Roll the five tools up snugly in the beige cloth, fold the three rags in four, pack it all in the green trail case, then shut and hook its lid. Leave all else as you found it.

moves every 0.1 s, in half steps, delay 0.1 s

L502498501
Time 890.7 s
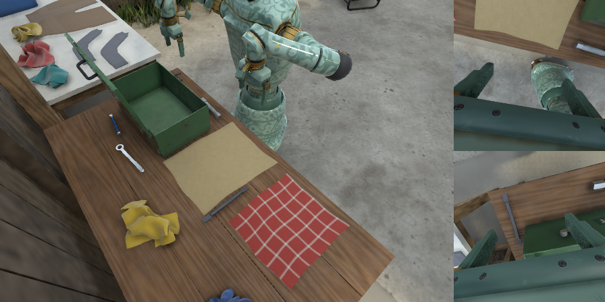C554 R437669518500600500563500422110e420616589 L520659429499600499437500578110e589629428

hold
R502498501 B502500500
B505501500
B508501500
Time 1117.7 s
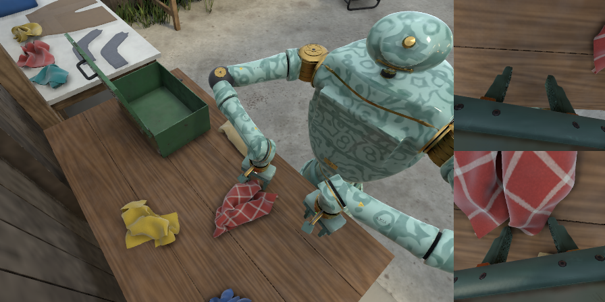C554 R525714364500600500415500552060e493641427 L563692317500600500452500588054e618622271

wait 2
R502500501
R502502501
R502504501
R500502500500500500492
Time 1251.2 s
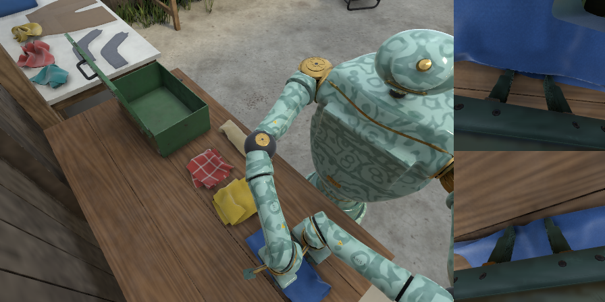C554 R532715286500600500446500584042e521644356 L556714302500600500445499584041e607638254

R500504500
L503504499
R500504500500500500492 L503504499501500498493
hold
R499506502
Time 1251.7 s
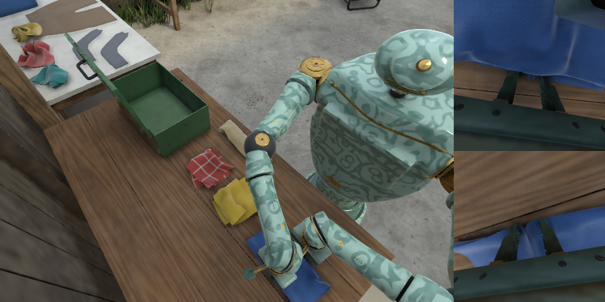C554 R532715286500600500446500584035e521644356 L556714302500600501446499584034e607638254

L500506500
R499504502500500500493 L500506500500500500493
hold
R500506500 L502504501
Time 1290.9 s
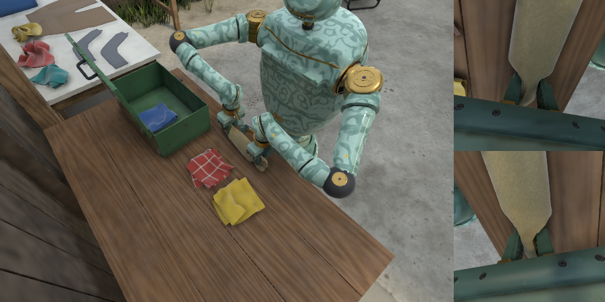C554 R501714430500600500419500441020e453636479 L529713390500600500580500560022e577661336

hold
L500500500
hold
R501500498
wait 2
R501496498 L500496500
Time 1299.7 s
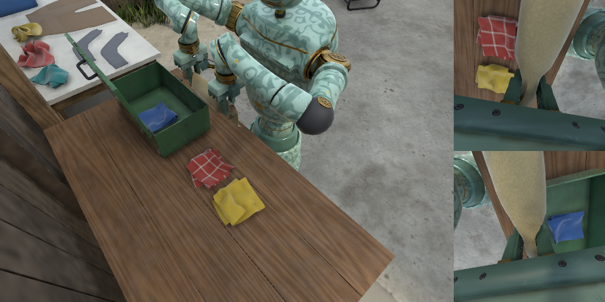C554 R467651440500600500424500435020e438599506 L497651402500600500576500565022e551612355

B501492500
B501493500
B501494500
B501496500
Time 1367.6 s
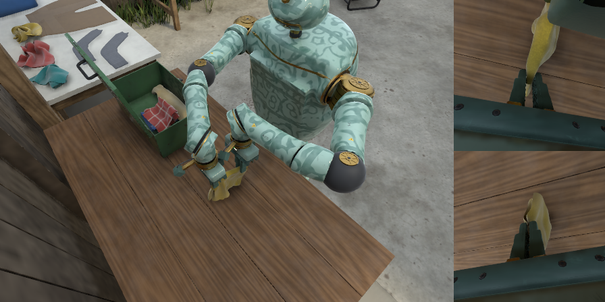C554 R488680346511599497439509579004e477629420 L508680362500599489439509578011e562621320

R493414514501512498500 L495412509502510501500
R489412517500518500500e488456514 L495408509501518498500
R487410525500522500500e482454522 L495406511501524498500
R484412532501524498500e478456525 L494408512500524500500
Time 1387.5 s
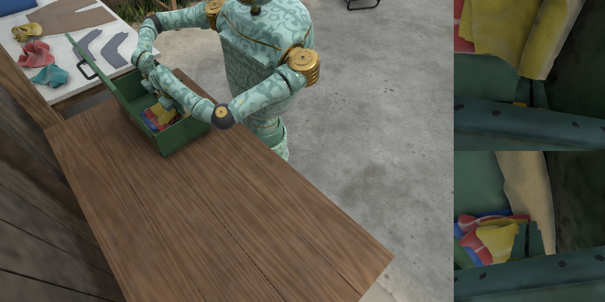C554 R426700472521597508575479562004e413647540 L447700448518598511571479567002e494657398

hold
R502500501500500500525 L500498500500500500526
hold
hold
R500498500 L502500501
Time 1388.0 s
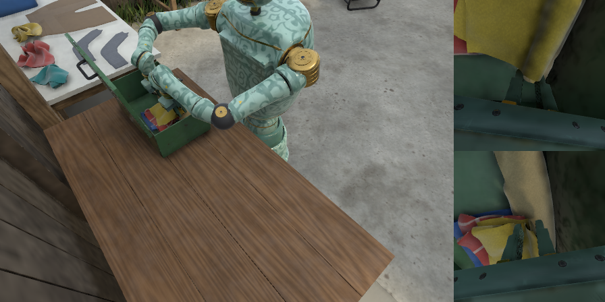C554 R426700472521597508575479562029e413647541 L447700448518598511571479567028e494656399

hold
hold
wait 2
R516490513504500497500 L508486506503504499500
R528478521507500495500 L513470513504506497500
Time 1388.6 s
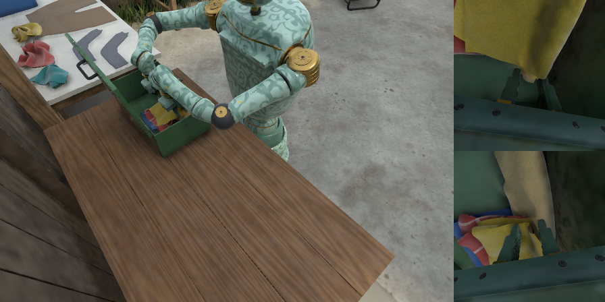C554 R426700472521597508575479562029e413647540 L447700448518598511571479567028e494657399

R524462519505500494500 L511454510504504497500
R512450511504500496500 L505446503
R502440505 L503440495
R495434502 L503438490500502500500
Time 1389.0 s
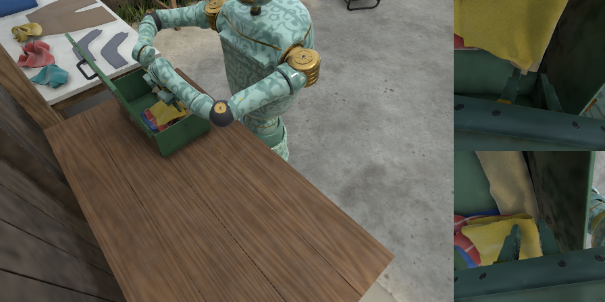C554 R430693475525596511575474561029e413644542 L449692449520597513573477564028e493650397

R491432504497500505500 L504438488498502504500
R487436507496500512500 L505440487495500509500e503460481
R483440512495500515500 L505440485494500512500e505462480
R478442516495500515500 L507442481494500512500e509460478
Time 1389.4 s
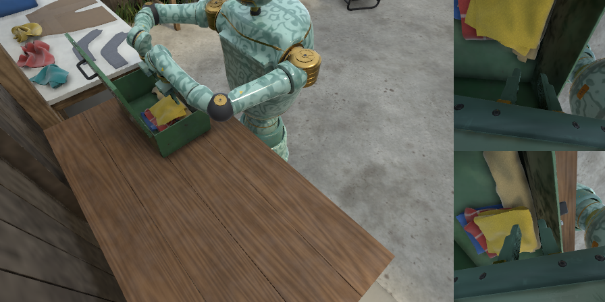C554 R428679476521597510576478562029e412636543 L449679447517598511574480564028e493640393

R474442520495502515500 L508442479492500512500e511454479
R473444522495500515500 L510444480493500510500
R478456522495500513500 L509456482495500509500
R485470517497500510500 L506470488497500505500
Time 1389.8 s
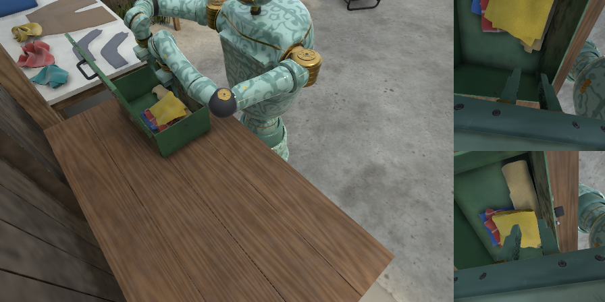C554 R422667480509599505578489562029e414629548 L451667443508600506576490565028e495631389

R492484507 L504484493
hold
R500500500
hold
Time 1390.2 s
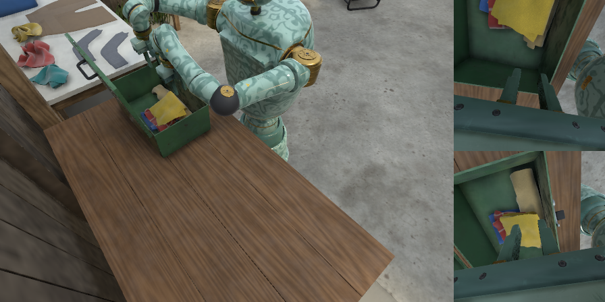C554 R420663482505600504578494562029e415627550 L452663441505600504576493565028e496628387

R502498501500500500507 L501496498499500502518
R502486501 L499478488494500508500
R504470502 L495458475489502512500
R506454501 L489438461484502519500
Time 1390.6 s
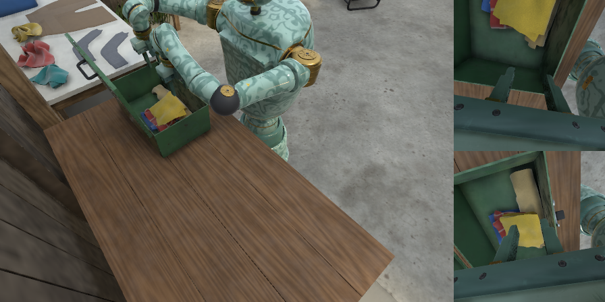C554 R420662482505600504578493562036e415626550 L451661440503600503576496565046e497626386

R506446501 L482426451481502524500
R505444498 L477422448480502526500
R505444498 L474424449478502525500
R506446496 L470426449478502525500
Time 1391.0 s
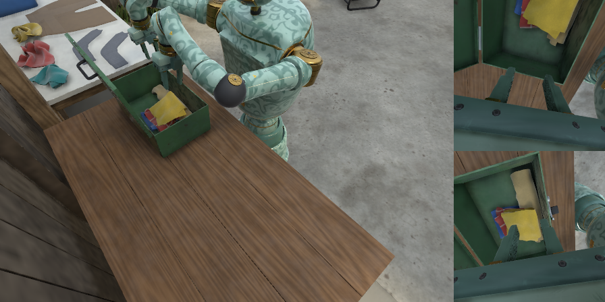C554 R421651482505600504578494562036e415620549 L448646430487599490576516563046e501615384

R504446496 L466426447479502523500
R504446496 L461424444482502522500e513464500
R505446494501500498500e510452489 L456424446483502520500e511466505
R506446492e514446494 L448422442484500519500
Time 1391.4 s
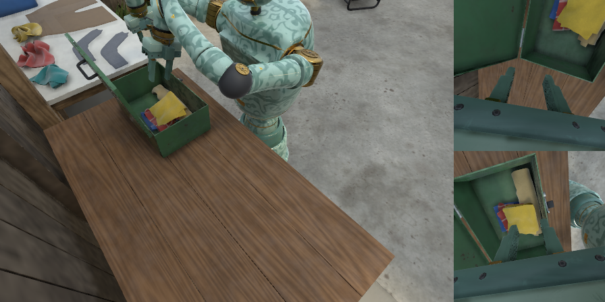C554 R422639481505600504578493562036e415613546 L440630419470592476572538558046e504606383

R505446491e515446488 L444422438484500519500
R503448486501500498500e515450483 L441428439486500520500
R503448481e517448480 L442438442486500520500
R504448479e521446477 L448456451486500518500
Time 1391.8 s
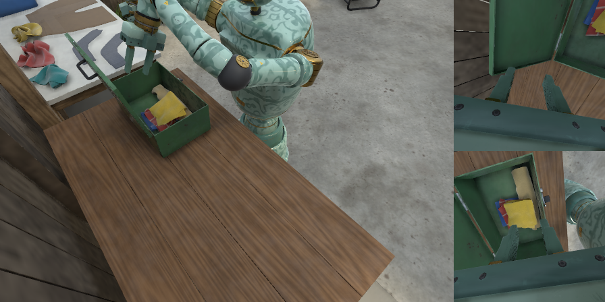C554 R423628479506600505578492562036e419602543 L428614406458585467566553553046e502604387

R503446477503500499500e523448473 L456474459487500516500
R504448475e521452468 L463492470490500511500
R503450472 L470504476
R503452472500500500500 L473516482
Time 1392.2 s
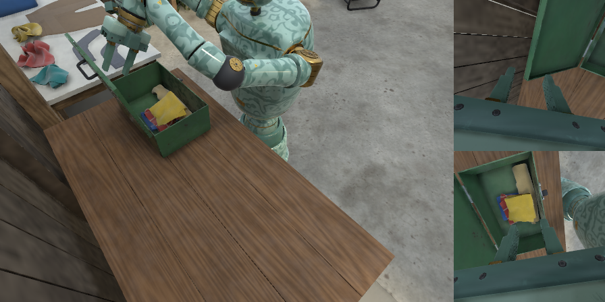C554 R423617474507600507578490562036e423590537 L418608397450577460560564548046e499607391

R506454471 L477526484
R506460471500500500500 L482534486
R507466472 L489536490
R506472476 L494536495
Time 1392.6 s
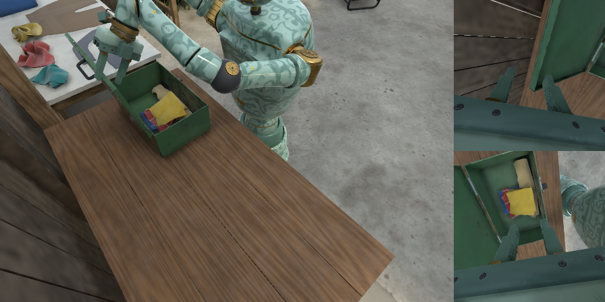C554 R424607468508599507578489562036e428582530 L413612393450577460560564548046e497611391

R505478482 L496530498
L500518500
R501496498
hold
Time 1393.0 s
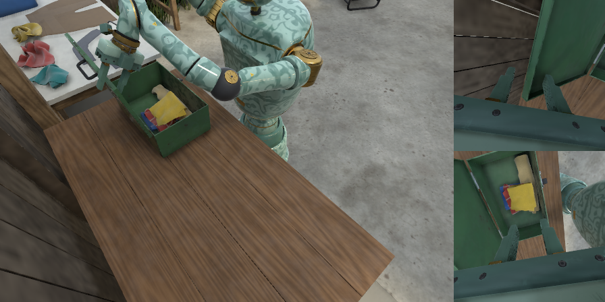C554 R424603464508599507578489562036e431579525 L412619392449576460560565547046e497615389

R502500501
L501500503500500500497
L507506508501500498500
L515510514502500496494
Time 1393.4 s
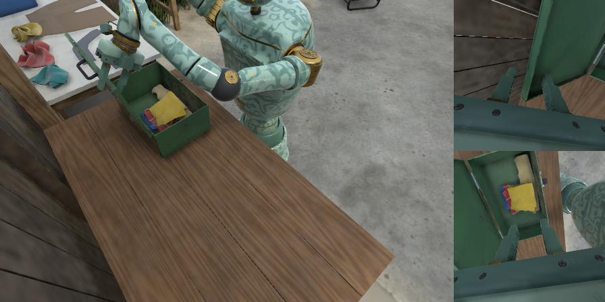C554 R424603464508599507578490562036e431579525 L412619392450576460560564548043e497615389

L526508520505500494500
L531504523506500492494
L534500526507500490500
L534502526507500490500
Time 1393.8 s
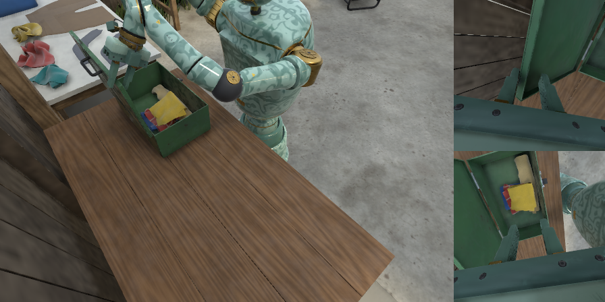C554 R425603464508599507578490562036e431579525 L418620397452579462562561549032e498615388

L534498526506500492500
L536498527505500494494
L535498529
L535500529502500496500
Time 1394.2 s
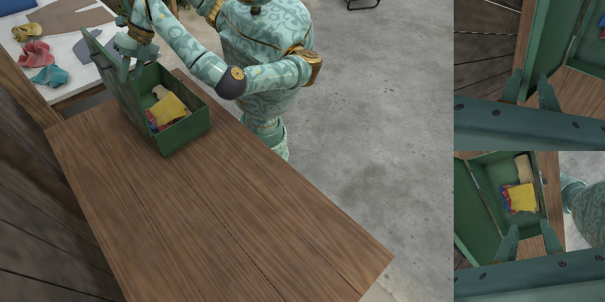C554 R424603464508599507578490562036e431579525 L425620402456583465565556552026e500611386

L534500526503500495500
L532502525
L528502521503500499500
L520502514503500499500
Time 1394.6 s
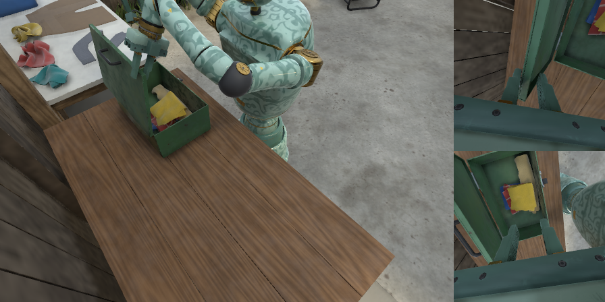C554 R424603464508599507578490562036e431579525 L432620408458584466566554552026e504607384

L510500507
hold
hold
R502498501501500498500 L509500509500500500496
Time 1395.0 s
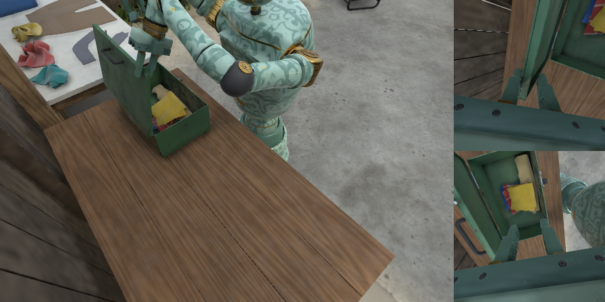C554 R424603464508599507578490562036e431579525 L433621409458585467566553553026e505605383

L517502515
R503498499501500498500 L524506519
R503500499502500496500 L529510522499500502500
R504500497 L530512524
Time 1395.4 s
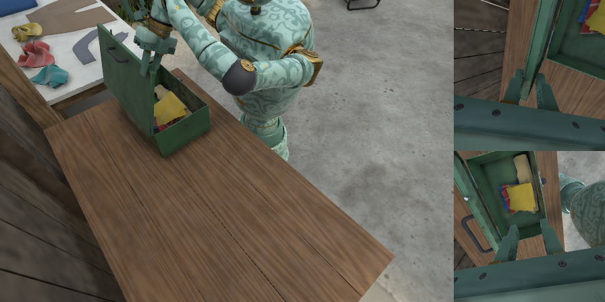C554 R425603464509599508578488562036e431579525 L437622412458585467566553553022e506604382

R502498496502500496500 L530512524497502501500e507496495
R502498496 L530512524496502503497
R503500495502500496500 L528514523496500504500
R504500493504500496500e511490488 L528516523496500504500
